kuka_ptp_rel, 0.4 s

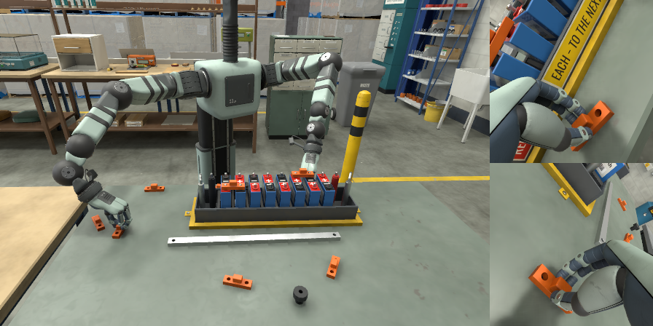R joints 114 71 22 50 26 -65 -134, 412 -586 24, 0 0 -100, 60 80 0, 12, tips 12 25 105, 21 49 106, 5 50 106, -8 34 55. L joints 111 17 41 96 14 4 -59, 533 23 25, 1 0 -100, -65 76 0, 11, tips 12 -26 105, 20 -50 106, 5 -49 106, -8 -34 56. Torso joints 785. Base. Camera 1135 -635 572, -74 49 -47, 54 84 2

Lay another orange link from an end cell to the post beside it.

R: PTP_REL {A1 1.10, A2 0.18, A3 -0.52, A4 0.54, A5 0.72, A6 0.36, A7 -0.20}
R: GRIP(0.0)
R: SET_thumb({thumb_x 1.5, thumb_y 15.0, thumb_z -5.5})
R: SET_index({index_x -1.6, index_y -5.9, index_z -2.6})
R: SET_middle({middle_x -1.0, middle_y -5.2, middle_z -3.8})
R: SET_ring({ring_x 0.0, ring_y 0.1, ring_z -3.1})
L: PTP_REL {A1 0.32, A2 0.06, A3 0.06, A4 0.17, A5 0.13, A6 -0.12, A7 0.15}
L: GRIP(0.0)
L: SET_thumb({thumb_x 2.0, thumb_y -15.3, thumb_z -6.4})
L: SET_index({index_x -1.4, index_y 6.3, index_z -2.8})
L: SET_middle({middle_x 0.1, middle_y 6.2, middle_z -3.4})
L: SET_ring({ring_x 0.0, ring_y 0.0, ring_z -3.1})
